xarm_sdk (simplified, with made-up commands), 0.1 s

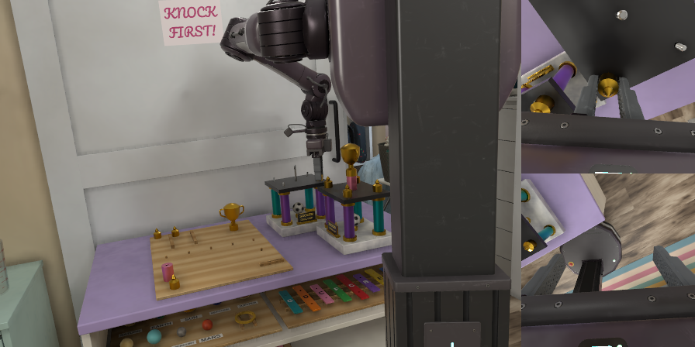R 406 -178 336, 0 0 -100, 0 -100 0, 110. L 536 178 170, 0 0 -100, 99 -17 0, 24. Base. Camera -740 181 459, 97 14 -21, 12 -99 -9
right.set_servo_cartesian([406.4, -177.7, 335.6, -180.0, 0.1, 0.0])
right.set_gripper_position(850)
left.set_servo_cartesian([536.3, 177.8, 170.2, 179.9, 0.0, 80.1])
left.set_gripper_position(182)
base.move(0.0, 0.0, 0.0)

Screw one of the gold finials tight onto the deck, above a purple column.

right.set_servo_cartesian([406.8, -177.7, 335.2, -180.0, 0.2, 0.0])
left.set_servo_cartesian([536.8, 179.4, 169.7, 180.0, 0.0, 54.1])
left.set_gripper_position(97)
